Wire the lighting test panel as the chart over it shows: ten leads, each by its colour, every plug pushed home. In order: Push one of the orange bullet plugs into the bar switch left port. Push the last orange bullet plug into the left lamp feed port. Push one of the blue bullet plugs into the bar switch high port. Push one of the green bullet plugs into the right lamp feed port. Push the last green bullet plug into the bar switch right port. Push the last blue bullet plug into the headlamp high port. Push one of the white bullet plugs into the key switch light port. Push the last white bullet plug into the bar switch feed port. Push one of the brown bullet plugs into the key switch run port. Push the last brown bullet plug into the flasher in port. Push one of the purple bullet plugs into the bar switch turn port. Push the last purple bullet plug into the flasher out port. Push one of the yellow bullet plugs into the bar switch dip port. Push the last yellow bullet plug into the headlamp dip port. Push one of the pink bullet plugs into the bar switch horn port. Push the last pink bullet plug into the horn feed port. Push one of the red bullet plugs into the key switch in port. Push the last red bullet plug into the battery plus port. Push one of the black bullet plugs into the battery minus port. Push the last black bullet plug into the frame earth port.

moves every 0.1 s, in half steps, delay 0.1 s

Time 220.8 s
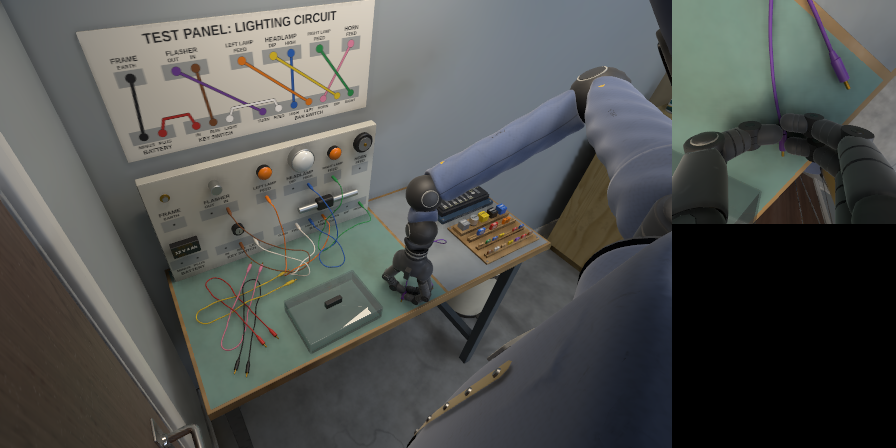C543 R556728423500600500587500451000t500488657i515505658m485511658e644584449

Rt500517489i500486492m500484493
Rt500515491i500487493m500486494
Rt500513492i500489494m500488495
Rt500511494i500491495m500489496
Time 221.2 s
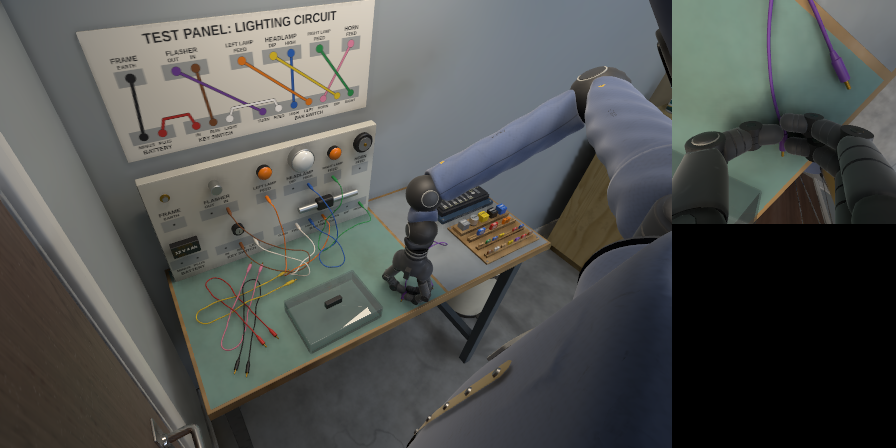C543 R556728423500600500587500451000t500488657i515505658m485511658e644584449

Rt500509496i500492497m500491497
Rt500507497i500494498m500493498
Rt500505498i500496499m500495499
R500502496t500503499i500498499m500497499
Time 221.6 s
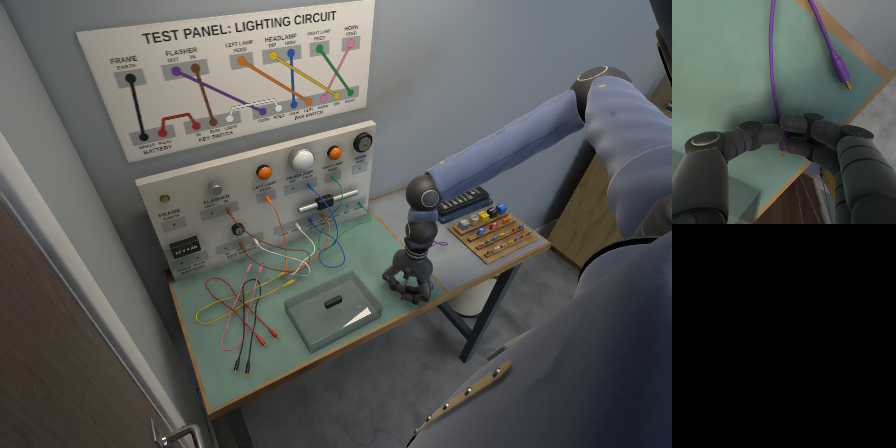C543 R556728423500600500587500451000t500487657i515505659m485512659e644584449

R498494498t500501500i500499500m500498500
R496472502500504502500
R490446508500510502500
R477428523498524506500t500503499i500497499m500496499e522468491
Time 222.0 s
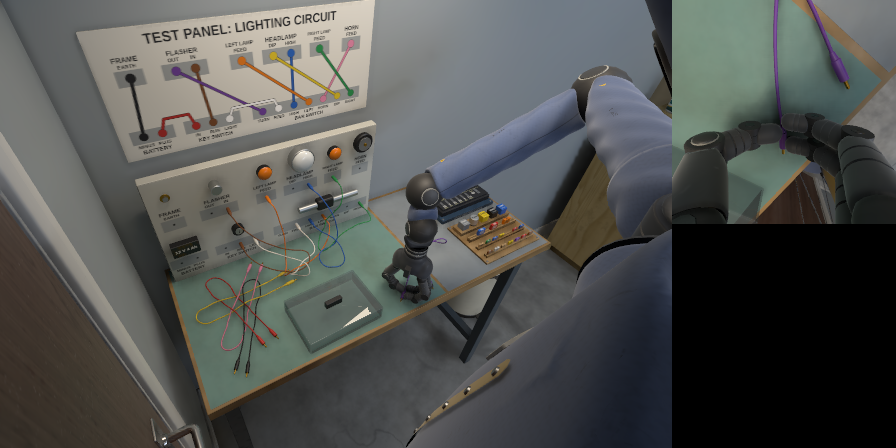C543 R555725424499600500586500450000t500486658i515506660m485512660e645583449

R459418539498536510500t500504498i500497498e528462493
R445418555498548514500i500496498e524468491
R438424564498556516500t500505498m500495498e518474494
R427432556500560516500t500505497i500495497
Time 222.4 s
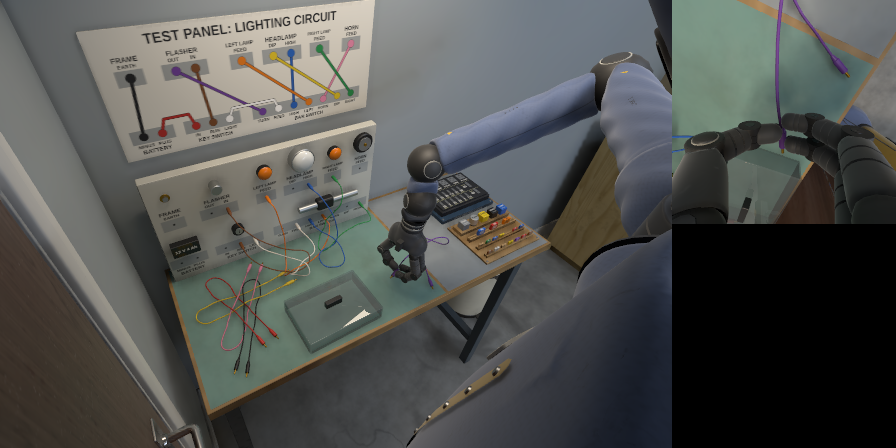C543 R547709433492600500570506429000t500486658i515506660m485512660e649575447

R417440542504560518500t500506497
R402452519506560518500t500507496i500494497m500494497
R394462503508560516500e423494526
R388472495510562514500
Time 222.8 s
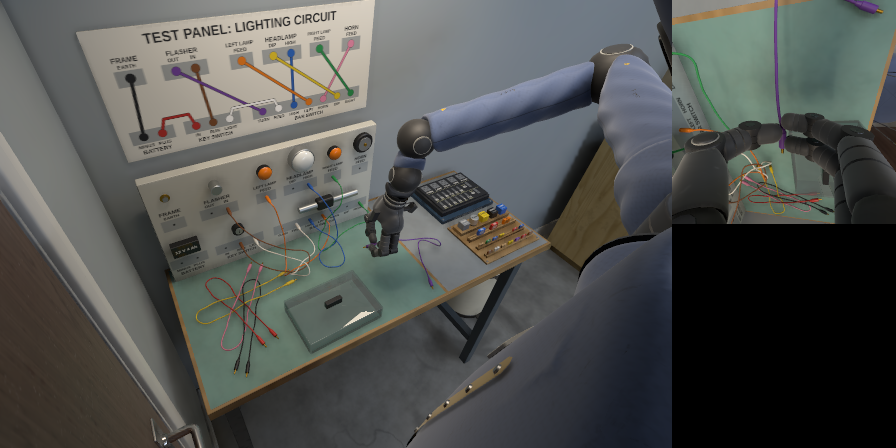C543 R528696443481598509529514405000t500486659i515506660m485511660e644572450

R390480493510562514500t500508495i500493496m500493496
R408496500512564514500e379506523
R430510514514568514500t500509495m500492496e382510515
R447524525516568512500i500492496e376520509
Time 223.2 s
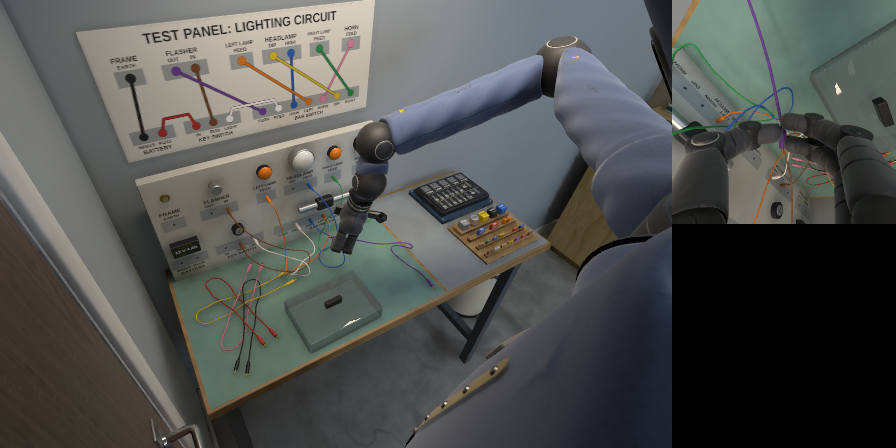C543 R503693444481594529474523406000t500486659i515505660m485511660e610572457

R457534531518568508500t500510494i500492495m500491495
R461540537518568506500
R455536543518568504500t500511494i500491495m500490495
R453540551514554500500t500512493i500491494e361504482
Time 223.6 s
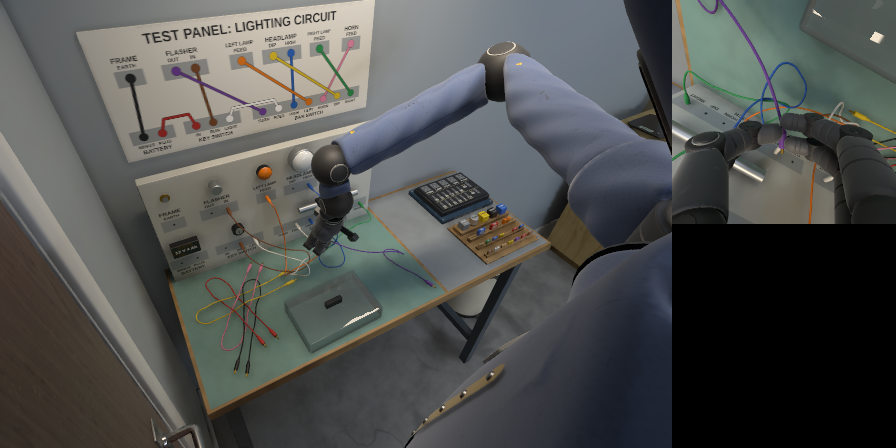C543 R493701453495588547430530436000t500487659i515505660m485511660e579578456

R448532563510536500500i500490494
R439528556508520500500m500489494e397476475
R437534534t500513492
R434524510i500489493m500488493
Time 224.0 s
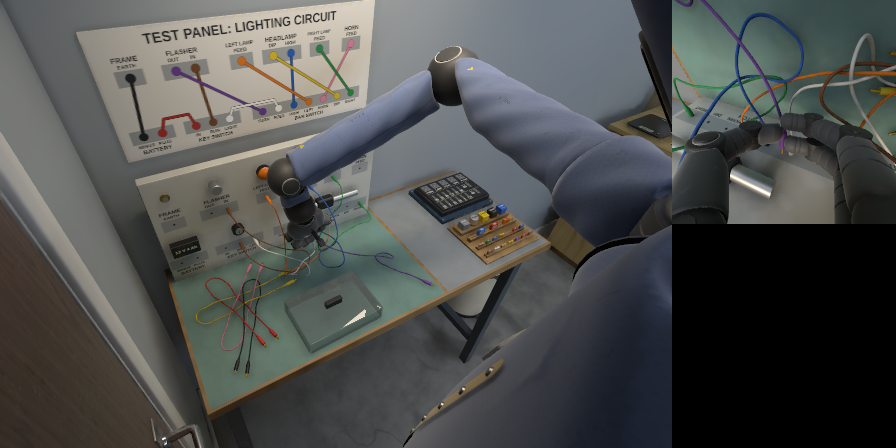C543 R482708465507585552417534456000t500487659i515505660m485511661e560575453

R446528487t500514492e448528481
R460520485t500514491i500488493m500487493
R478512487
R490504492t500513492i500489493m500488493
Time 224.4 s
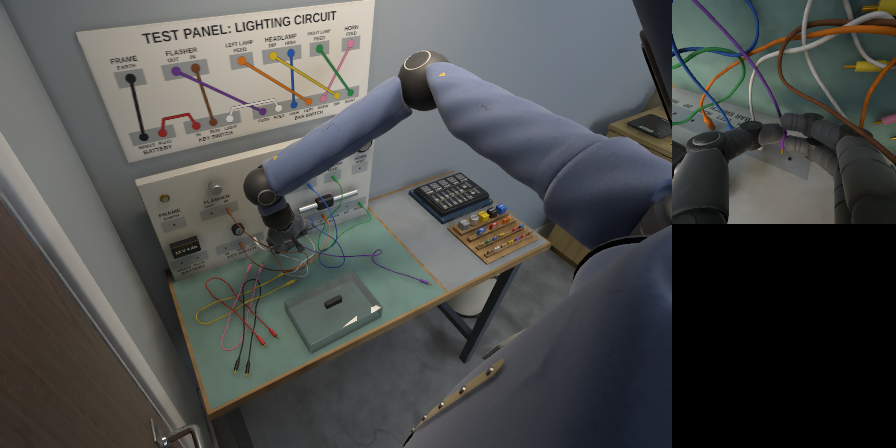C543 R470714465508585553417534457000t500487659i515505661m485511661e547578448

hold
Rm500488494
hold
R500498496
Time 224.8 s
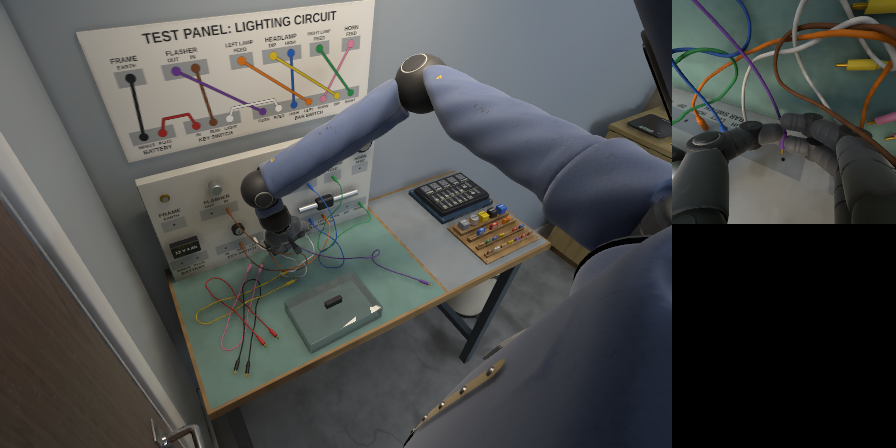C543 R469714465507585553417534457000t500487659i515505661m485511661e546579448

hold
hold
hold
hold
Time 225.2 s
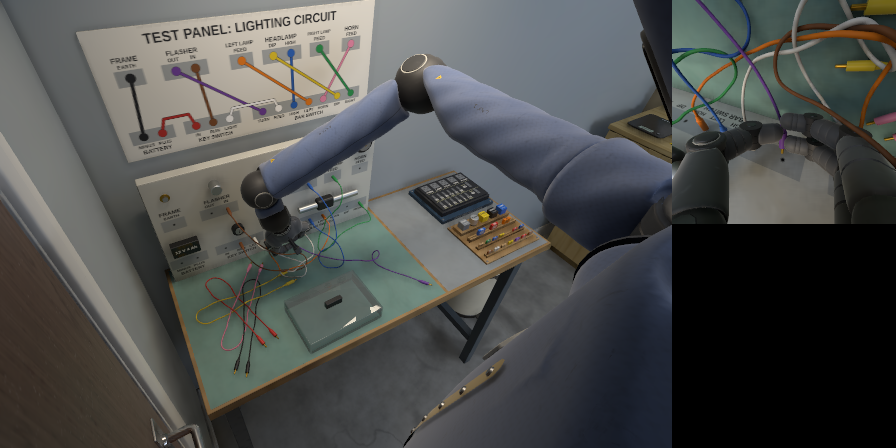C543 R468715464507585553417534457000t500487659i515505661m485511661e546579448

hold
hold
hold
hold
